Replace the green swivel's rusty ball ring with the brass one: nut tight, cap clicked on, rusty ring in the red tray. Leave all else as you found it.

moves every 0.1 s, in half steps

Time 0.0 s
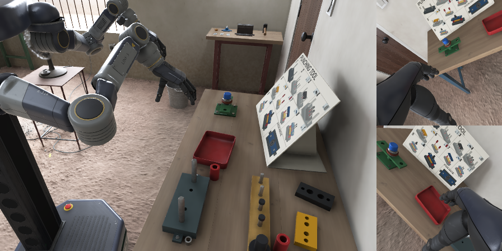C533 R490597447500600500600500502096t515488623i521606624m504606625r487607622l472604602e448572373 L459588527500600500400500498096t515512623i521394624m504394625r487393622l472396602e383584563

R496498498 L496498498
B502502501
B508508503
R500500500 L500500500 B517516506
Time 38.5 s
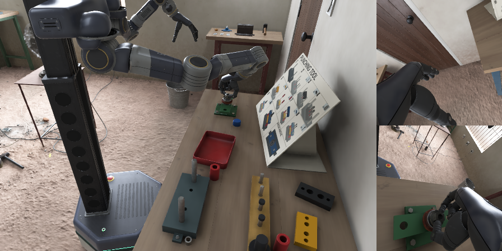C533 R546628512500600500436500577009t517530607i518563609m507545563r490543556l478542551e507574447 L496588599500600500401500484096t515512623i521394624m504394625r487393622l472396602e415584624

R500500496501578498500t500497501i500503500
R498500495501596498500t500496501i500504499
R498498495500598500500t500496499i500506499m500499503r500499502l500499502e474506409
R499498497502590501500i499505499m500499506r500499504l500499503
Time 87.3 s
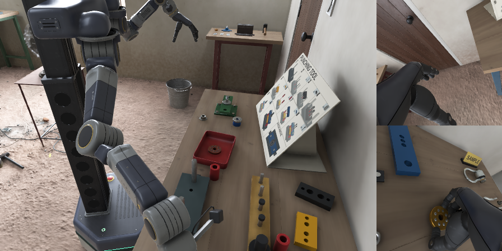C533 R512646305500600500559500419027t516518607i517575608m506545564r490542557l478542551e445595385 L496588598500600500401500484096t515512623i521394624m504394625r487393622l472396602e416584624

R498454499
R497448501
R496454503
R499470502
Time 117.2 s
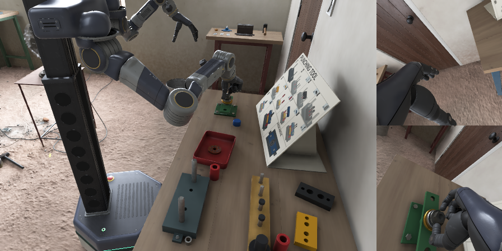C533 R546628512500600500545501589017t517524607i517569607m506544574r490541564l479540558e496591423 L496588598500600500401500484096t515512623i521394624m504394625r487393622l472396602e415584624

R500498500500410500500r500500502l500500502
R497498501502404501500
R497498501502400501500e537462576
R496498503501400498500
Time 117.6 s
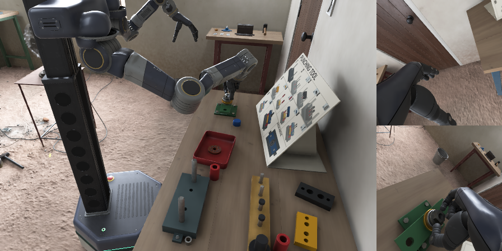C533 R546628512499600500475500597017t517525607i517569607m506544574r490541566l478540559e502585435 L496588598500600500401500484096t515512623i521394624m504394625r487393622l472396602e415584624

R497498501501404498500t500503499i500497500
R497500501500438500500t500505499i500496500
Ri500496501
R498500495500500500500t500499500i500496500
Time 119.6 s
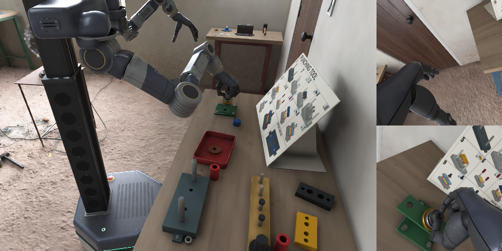C533 R546628511500600501597500477009t519530607i518563608m507545563r490542557l478542551e499593442 L496588598500600500401500484096t515512623i521394624m504394625r487393622l472396602e416584624

R496500503497602501500t499515492r499501499
R496500503500590500500t499515492e501486591
R496500503500552500500
hold
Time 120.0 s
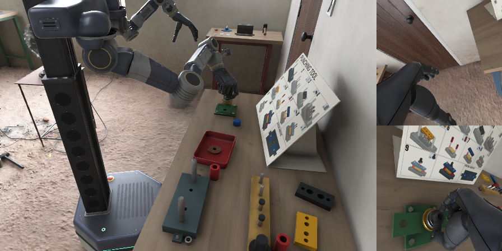C533 R545628511500600500567500426009t518530607i518563609m507545563r490543556l478542551e500591459 L496588599500600500401500484096t515512623i521394624m504394625r487393622l472396602e416584624

hold
hold
Rt499510495i502488494
R500498500500492500500t500502499i501497499
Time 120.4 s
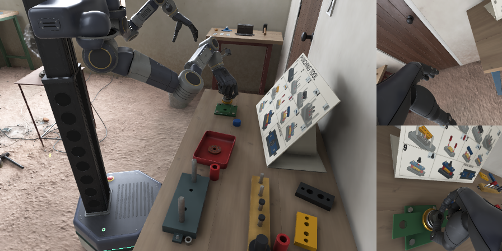C533 R545628511500600500567500426009t518530607i518563609m507545563r490543556l478542551e500591459 L496588599500600500401500484096t515512623i521394624m504394625r487393622l472396602e415584624

R502498501500456500500t500499500i500501500
R503498499500418500500t500497500i500502500
R500498496500400500500t500496500i500504499e497508403
R497500496502398501500t499494500i499506500m500500501r500500501l500500501
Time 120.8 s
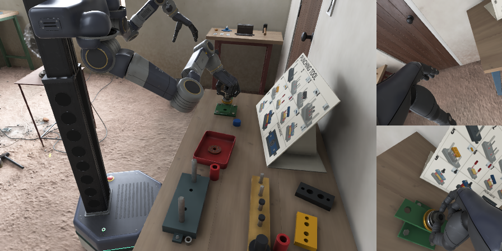C533 R546628511500600499598500478014t518526607i518566608m507545563r490543556l478542551e500593445 L496588599500600500401500484096t515512623i521394624m504394625r487393622l472396602e415584624

R499500497502398501500t499497500i499504500m500499505r500500503l501498503e484502406
R501498498500398500500i499502500m500499506r500499503l501497504
R500498500500400500500i500500499m500500506r500498506l501497504e484492428
R500498500502402501500m500500506l500499505
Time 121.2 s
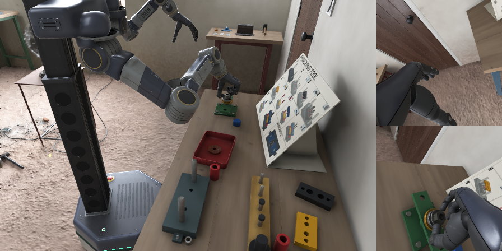C533 R546629511500600499585501552018t517524607i517569608m507544569r490541561l479538556e496592427 L496588599500600500401500484096t515512623i521394624m504394625r487393622l472396602e415584624

R503498499503408499500m500500505r500500504l500501503
R503498499503412499500r500500502l500501503e503478481
R501498498502414501500r500500502
R501498498502414501500m500500501
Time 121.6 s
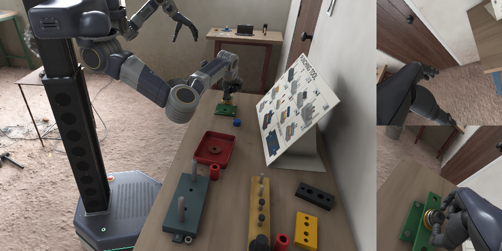C533 R546628512500600500535500594017t517524607i517569608m507544574r490541565l478539559e496589422 L496588598500600500401500484096t515512623i521394624m504394625r487393622l472396602e416584624

R499498502502412501500r500500501
R499498502500406500500e531476562
R497498501500400500500
R497498501501400498500
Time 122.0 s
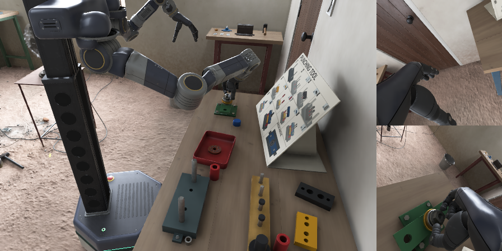C533 R546628512500600500464500593017t517524607i517569608m507544574r490541565l478539560e502584435 L496588598500600500401500484096t515512623i521394624m504394625r487393622l472396602e416584624

R497498501501408498500t500504500i500496500
R498498499500444500500t500505500i500495500
R496500498500482500500i500495500
R498502495500500500500t500503500i500495500
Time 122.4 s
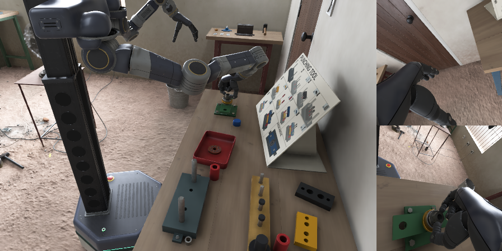C533 R546628513500600500435500576011t517528607i518564608m507544574r490541565l478539560e506578449 L496588599500600500401500484096t515512623i521394624m504394625r487393622l472396602e416584624

R498502495500514500500t500498500i500497500
R499502497498548499500t501503498i501495498m500500499l501500499e491518441
R500502496498584499500t501511495i502489494m500500497r500500497l501500497
R499500493500600500500t503519491i504483489
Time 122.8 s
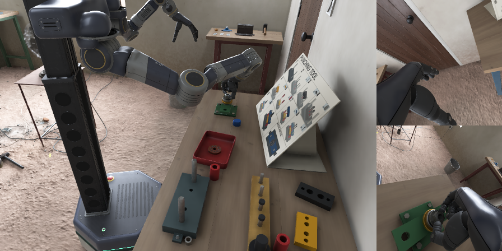C533 R546629512500600499473501596010t517529606i518563608m507544572r490541564l479539558e503583437 L496588599500600500401500484096t515512623i521394624m504394625r487393622l472396602e415584624

R499500493503602499500t502521490i504481488m500500497r500500497l501500497e466532414
R497500494503598499500t503523488i505478486m500500497r500500497l501500498
R493500496502592501500t501522488m500500497l501500498e474520455
R495500497500588500500i505478486m500500497r500500497l500500498e484516478
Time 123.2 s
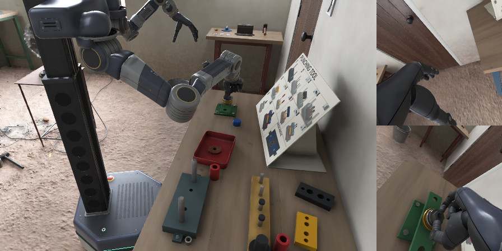C533 R547629511500600500543500590008t519530607i518563608m507544568r490540561l479539555e497588423 L496588598500600500401500484096t515512623i521394624m504394625r487393622l472396602e415584624

R494500499500586500500t501520489m500500497l500500498
R494500499500586500500t500520489i504479487m500500497r500501497l500500498
R493500501500592500500
R493500501500596500500t499518490i504480488m500500497r500501498l500501498
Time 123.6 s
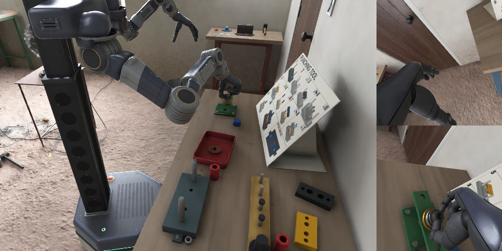C533 R546629511499600500590501543008t519531607i519563608m507544565r490541558l479539553e496591424 L496588598500600500401500484096t515512623i521394624m504394625r487393622l472396602e416584624

R494500503500600500500m500501498e520504569
R494500503500602500500t499517490m500501498r500501499l500501499
R496500503498602499500l500501499
R496500503498602499500t500517491i504481489r499501499e514494602
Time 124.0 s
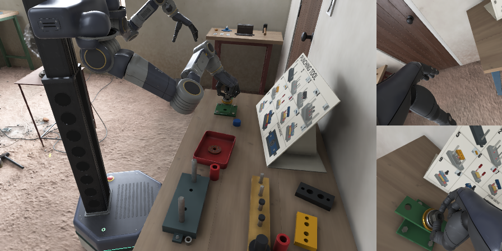C533 R546629511500600500595501468009t518530607i518563608m507545563r490542556l478541551e500592441 L496588598500600500401500484096t515512623i521394624m504394625r487393622l472396602e416584624

R496500503498604499500t500517491r499501499
R496500503500590500500i504482489l500501500
R498500504500550500500t500516491
R499500502500516500500t500516492
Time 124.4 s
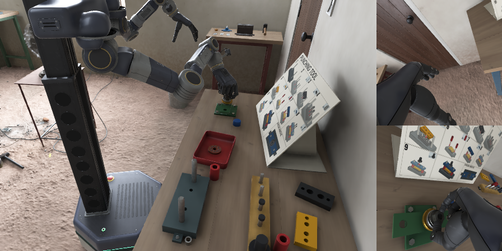C533 R545629511500600500567500426009t518530607i518563608m507545563r489543556l478542551e500591458 L496588599500600500401500484096t515512623i521394624m504394625r487393622l472396602e416584624

hold
hold
Rt500511495i502488494
R499498502500492500500t500503499i501497499
R502498501500456500500t500499500i500501500e505498460
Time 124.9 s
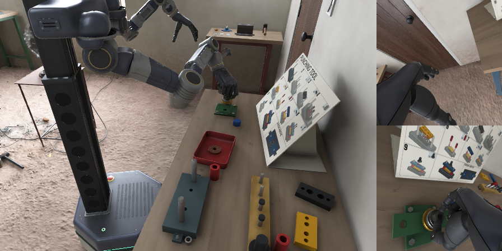C533 R545629511500600500568500427009t518530607i518563609m507545563r489543556l478542551e501591458 L496588599500600500401500484096t515512623i521394624m504394625r487393622l472396602e416584624

R502498501500418500500t500497501i500502500
R501498498500400500500t500496500i500504499e497504403
R500498496500398500500t499495499i499506499m500500501r500500501l500500501
R499498497502398501500t499497499m500499505r500499504l501498503e485500404
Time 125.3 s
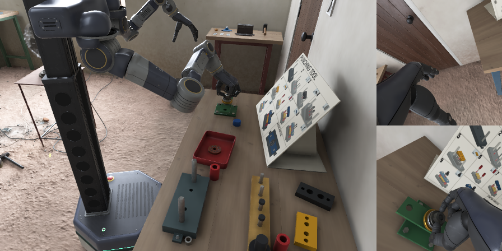C533 R546629511500600499599500487016t518526607i517568608m507545563r489543556l478542551e500591439 L496588599500600500401500484096t515512623i521394624m504394625r487393622l472396602e415584624

R498500499502398501500i500502500m500499506l501497504
R501498498503400499500m500500506r500498506l501499503e480494426
R501498498503402499500i500499500m500500506r500500504l500500502e489478440
R501498498502408501500m500500505r500500504l500500502
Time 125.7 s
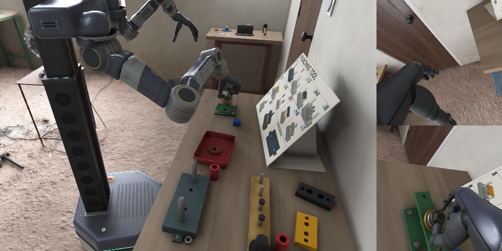C533 R546629511500600499580500560017t517524606i517569608m507544571r490541562l478540555e496589423 L496588599500600500401500484096t515512623i521394624m504394625r487393622l472396602e415584624

R501498498502416501500
R502498501503418499500r500500502l501500502
R502498501501416498500
R500498500500412500500r500499501l501500502e521486541
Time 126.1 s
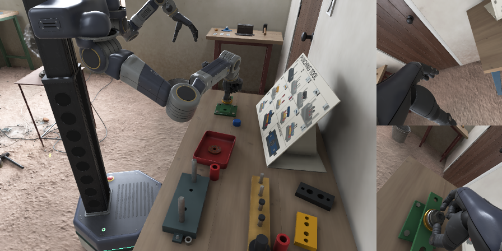C533 R546629512500600500536500593017t517524606i517569608m507544574r490541565l478540557e497587423 L496588598500600500401500484096t515512623i521394624m504394625r487393622l472396602e416584624

R497498501500406500500r500499501
R497498501500400500500
R497500501500400500500l500499501
R497498501503406499500t500503500i500496500
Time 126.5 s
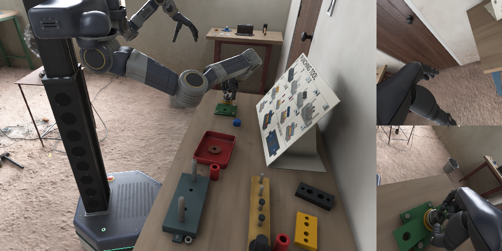C533 R546629512500600499457501590017t517524606i517569608m507544574r490540566l479539559e504582440 L496588598500600500401500484096t515512623i521394624m504394625r487393622l472396602e415584624

R497498501503438499500t501505500i501495500
R496500498i501495500
R498502495498500499500t500502500i500495500
R498500495498512499500t500499499i500499499e500498487
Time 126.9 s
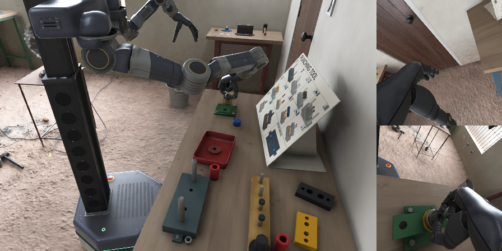C533 R546629513500600500435500576010t517528606i518563608m507544574r490540566l478539560e506578449 L496588599500600500401500484096t515512623i521394624m504394625r487393622l472396602e415584624

R498500495498546499500t500505497i501493496m500500499r500500498l501501499
R500502496500582500500t502513494i503487492m500500497r500500497l501500497
R501500494502598501500t503520491i504481489l501500497e469538400
R498500495502602501500i504480488m500500497r500500497l501500497
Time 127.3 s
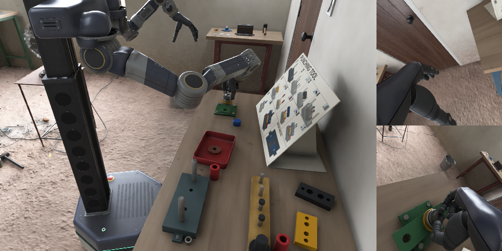C533 R547629512500600499481500598009t518529606i518563607m507544571r490540563l479539557e502584432 L496588599500600500401500484096t515512623i521394624m504394625r487393622l472396602e415584624

R496500495500596500500t501522489i504478487m500500497r500500497
R493500496501590498500m500500497l500500498
R493500496501586498500m500500497r500500497l500500498
R494502499502584501500t500520489m500500497l500501498
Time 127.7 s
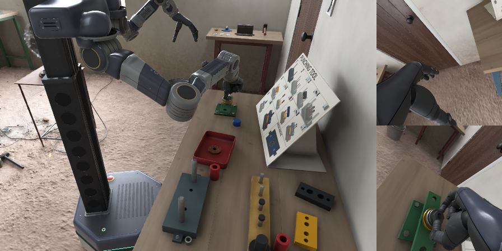C533 R547629511500600500548500588008t519530606i518563608m507544568r490540560l479539554e497586421 L496588598500600500401500484096t515512623i521394624m504394625r487393622l472396602e415584624

R494502499502586501500
R493502501500590500500t500519489i504479487m500500497r500501498l500501498
R493502501500592500500t500518490i504480488
R495502502500596500500t500517490m500501498r500501498
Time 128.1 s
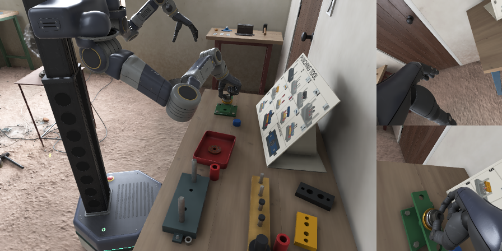C533 R546629511500600500592500539008t519531606i518563608m507544564r490541558l478541552e498588425 L496588598500600500401500484096t515512623i521394624m504394625r487393622l472396602e415584624

R495502502500600500500t500517491i504481488r500501499l500501499e521506584
R495502502500602500500t499517491i504481489
R496502503498602499500t499516491r500502499
R496502503499604502500e508494608
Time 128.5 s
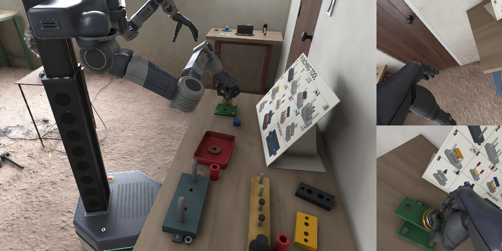C533 R545629511500600500594500465009t519530606i518563608m507545563r490542556l478541551e501590444 L496588598500600500401500484096t515512623i521394624m504394625r487393622l472396602e416584624

R498502504500598500500t500516492i504482489
R498502504498564499500
Rt500515492
hold
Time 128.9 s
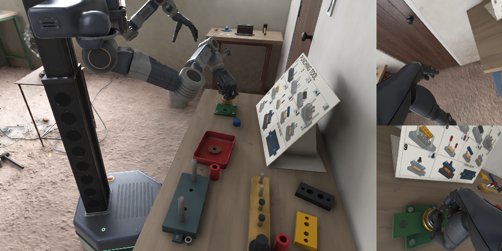C533 R545629511500600500567499426009t518530606i518563608m507545563r490543556l478541551e501589458 L496588599500600500401500484096t515512623i521394624m504394625r487393622l472396602e416584624

hold
R500500500t499509496i502489495
R500498500502494501500t500501500i500499500
R502498501502458501500t500499500i500501500
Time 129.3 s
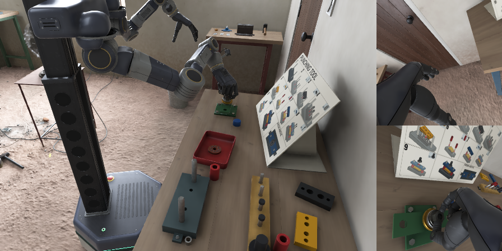C533 R545629511500600500568500427009t518530606i518563609m507545563r490543556l478542551e501589458 L496588599500600500401500484096t515512623i521394624m504394625r487393622l472396602e415584624

R503498499500418500500t500497501i500503500e504502420
R502498496500400500500t500495500i500504499
R500500496500398500500t499494501i499505499m500499502r500499502l500499501e492500400
R499500497500398500500t499495500m500499506r500500504l500499503
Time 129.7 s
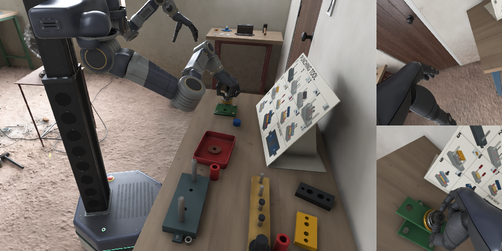C533 R546629511500600499599500487016t518525607i517568608m507545564r490543556l478541551e501589439 L496588599500600500401500484096t515512623i521394624m504394625r487393622l472396602e416584624

R498498499502398501500t499499500r500499503e481496413
R498498499502398501500t500501499m500500506r500498506l501499506
R500498500503400499500m499500505e486482441
R503498499503408499500i500499500m499500504r499500503
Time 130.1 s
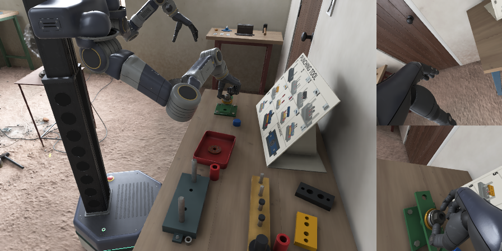C533 R546629512500600499580501560018t517524606i517570608m506544571r490540563l479540557e497587422 L496588599500600500401500484096t515512623i521394624m504394625r487393622l472396602e415584624

R503498499502416501500m500500503r500500502l500500502e500482482
R503496499502418501500r500500502
R503496499503418499500
R499498502503416499500r500500501
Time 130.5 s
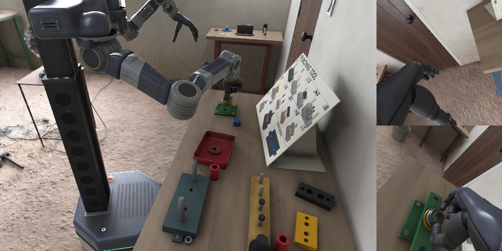C533 R546629511500600500529500596017t517524606i517569608m506544574r490540565l478540559e498585422 L496588599500600500401500484096t515512623i521394624m504394625r487393622l472396602e416584624

R497500501500410500500
R497500501500402500500e532474580
R496498503501398498500
R497498501501402498500t500502500i500497500
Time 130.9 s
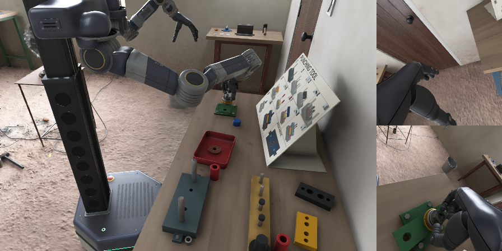C533 R546629512500600500459500591017t517525606i517569608m506544574r490540566l478540559e504581438 L496588598500600500401500484096t515512623i521394624m504394625r487393622l472396602e416584624

R496500500500436500500t500505500i501495500
R496500498500476500500i501495500
R498500495500498500500t500502500i501495500
R498500495500510500500t500499500i500499500
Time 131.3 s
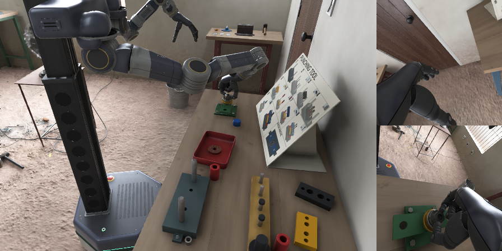C533 R546629513500600500435499576011t517528606i518563608m506544574r490540566l478540559e506577449 L496588599500600500401500484096t515512623i521394624m504394625r487393622l472396602e415584624

R500502496498540499500t501505498i501494497m500500498r500500499l501500499
R500502496498574499500t501513495i502488493m500500497r500500497l500500497e481530408
R499500493501594498500t502519491i503482489m500500497l501500497
R499500493500600500500t502520490i504481488m500500497r500500497
